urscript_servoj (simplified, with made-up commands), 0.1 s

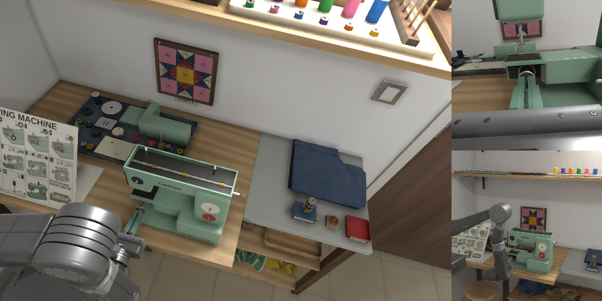R joints 83 79 91 97 89 9, 335 -359 61, 100 0 0, 0 -100 1, 3. Torso joints 526. Base. Camera -12 -622 892, 64 5 -77, 22 -97 12
servoj([1.4474, 1.3796, 1.5881, 1.6880, 1.5480, 0.1627])
rq_move(247)
set_torso([0.526])
set_base([0.000, 0.000, 0.0000])

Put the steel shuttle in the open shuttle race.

servoj([1.4226, 1.3885, 1.5749, 1.7192, 1.5474, 0.1726])
rq_move(255)
set_base([0.000, 0.000, 0.0001])
